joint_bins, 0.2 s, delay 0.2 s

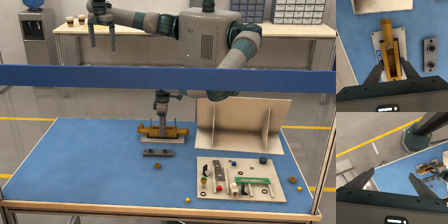R joints 112 80 -80 127 -67 112 -128, 384 -436 407, 0 0 -100, 0 100 0, 128. L joints 78 9 -108 115 -110 77 -131, 411 -45 41, 0 0 -100, 87 49 0, 63. Torso joints 818. Base. Camera 1619 788 889, -74 -49 -45, -55 83 0

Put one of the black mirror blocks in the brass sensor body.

128 128 128 128 128 128 128 255 128 128 128 128 128 128 128 129 128 128 128 128
